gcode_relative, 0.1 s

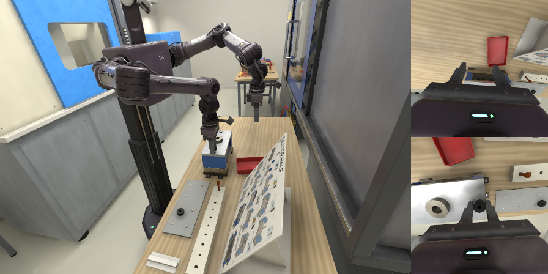R 446 -94 146, 0 0 -100, 23 -97 0, 28. L 589 104 238, 0 0 -100, 25 -97 0, 62. Base. Camera 806 -739 624, -45 75 -49, 88 47 -10

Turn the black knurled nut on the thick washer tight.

T1 G91 G1 X0.0 Y0.0 Z0.0 A0.0 B0.0 C-0.1 S38.5
